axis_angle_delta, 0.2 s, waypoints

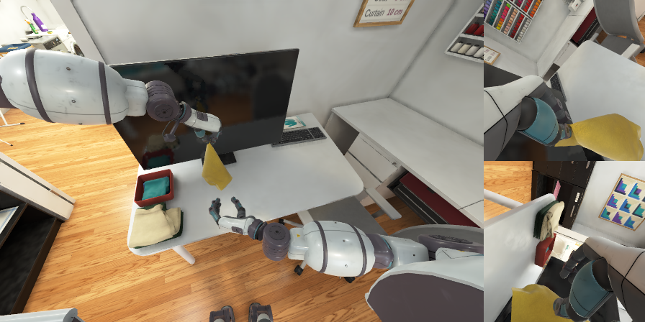R 426 30 463, 95 18 -26, -19 98 0, 42, tips 21 27 153, 30 89 154, 6 89 155. L 629 79 634, 35 6 -94, -19 98 -1, 0, tips 21 -49 154, 29 -63 155, 9 -62 155. Base. Head -5 48. Camera 104 -7 1073, 67 -6 -74, -9 -100 0

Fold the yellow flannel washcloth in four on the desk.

right thumb: 0.0 0.0 0.0; index: 0.0 0.0 0.0; middle: 0.0 0.0 0.0
left thumb: 0.5 -3.7 -1.8; index: -0.1 2.6 -1.2; middle: -0.1 1.3 -0.7
base: 0.0 0.0 0.0
